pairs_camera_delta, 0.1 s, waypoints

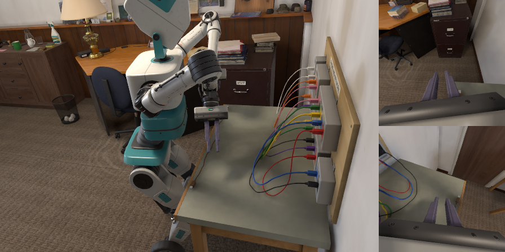R 92 89 1082, 4 98 -18, -99 6 11, 22. L 149 -225 1587, 17 27 95, 99 -3 -17, 22. Base. Camera 769, -11 -85 -52

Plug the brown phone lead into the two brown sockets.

R: position x=-9 y=+8 z=-1 rotation rx=+0.2 ry=+1.4 rz=+1.3 | L: position x=-7 y=+4 z=+2 rotation rx=-0.4 ry=-1.2 rz=-0.6 | base forward=+0 left=+0 turn_left=+0.0
